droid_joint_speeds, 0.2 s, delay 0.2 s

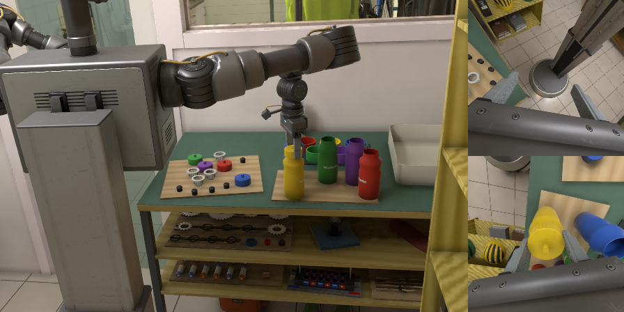R joints 110 70 -129 113 -69 -1 -159, 403 -488 176, -1 0 -100, 94 34 -1, 57. L joints 113 27 -125 125 -28 31 -127, 327 81 288, -49 -42 -77, -65 76 0, 95. Torso joints 926. Base. Camera -1056 -476 830, 90 11 -41, 9 -99 -7

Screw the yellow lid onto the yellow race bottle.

[-0.10, -0.01, 0.11, -0.05, -0.04, 0.01, 1.24, 0.57, 0.00, -0.01, 0.00, -0.02, 0.00, 0.02, 0.00, 0.14, -0.002, 0.000, 0.000, 0.00]
